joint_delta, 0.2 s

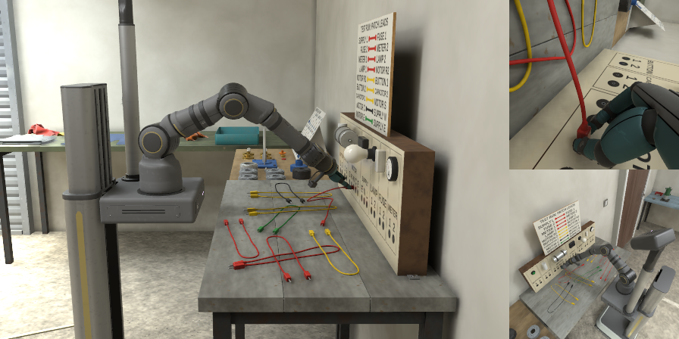R joints 13 56 26 81 -98 -21 -8, 672 152 80, 78 1 -63, -2 100 0, 0, tips 14 29 104, 13 50 105, 5 34 54. Torso joints 562. Base. Camera 356 -1560 499, 0 98 -21, 100 0 0

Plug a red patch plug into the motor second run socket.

R500500500500500500501503t500498500i500501500m500500500 B500500500
